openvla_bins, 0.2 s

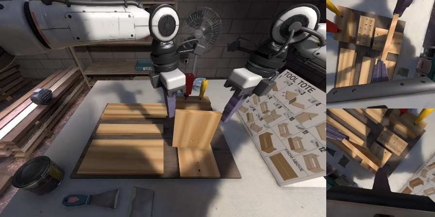R 204 29 409, -14 72 68, 89 -21 41, 0. L 28 15 426, 12 73 67, 34 61 -72, 0. Base. Head 0 43. Camera 528, 0 -73 -68

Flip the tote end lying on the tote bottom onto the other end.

141 131 134 128 119 120 0 140 137 129 127 120 119 0 128 128 128 128 128
